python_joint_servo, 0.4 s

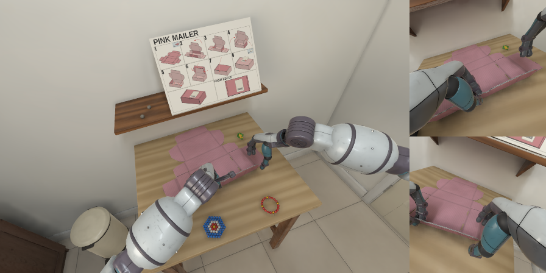R joints 76 55 -51 116 53 -69 56, 710 -194 880, -8 25 -96, 100 3 -7, 70, tips 21 13 153, 30 104 155, 6 103 154. L joints 77 37 -60 117 34 -78 75, 688 4 836, -5 -31 -95, -100 -4 6, 0, tips 22 -47 152, 29 -65 153, 6 -66 154. Torso joints 412. Base. Camera 293 122 1551, 68 -16 -71, -33 -94 -11
right.servo_j([1.333, 0.966, -0.898, 2.020, 0.921, -1.211, 0.969])
right.gripper.move(0.070)
right.move_thumb(0.021, 0.013, 0.153)
right.move_index(0.030, 0.104, 0.155)
right.move_middle(0.006, 0.103, 0.154)
left.servo_j([1.338, 0.644, -1.055, 2.035, 0.597, -1.357, 1.311])
left.gripper.move(0.000)
left.move_thumb(0.022, -0.047, 0.152)
left.move_index(0.029, -0.065, 0.153)
left.move_middle(0.006, -0.066, 0.154)
torso.move(0.412)
base.move(0.000, 0.000, 0.000)

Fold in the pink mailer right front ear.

right.servo_j([1.325, 0.985, -0.890, 2.026, 0.933, -1.202, 0.961])
right.move_middle(0.006, 0.102, 0.154)
left.servo_j([1.338, 0.627, -1.061, 2.035, 0.589, -1.371, 1.319])
left.move_thumb(0.025, -0.070, 0.142)
left.move_index(0.029, -0.050, 0.146)
left.move_middle(0.007, -0.057, 0.149)
